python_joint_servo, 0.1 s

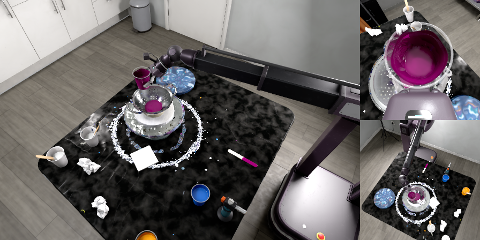R joints 78 255 258 47 -55 117, 390 -1059 299, 70 -45 -56, -53 -85 2, 60. Torso joints 668. Camera 960 -447 1058, -50 -35 -79, -58 82 0
arm.servo_j([1.364, 0.255, 0.258, 0.818, -0.952, 2.046])
arm.gripper.move(0.060)
torso.move(0.668)

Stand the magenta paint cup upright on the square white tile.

arm.servo_j([1.364, 0.255, 0.258, 0.813, -0.950, 2.076])
arm.gripper.move(0.059)
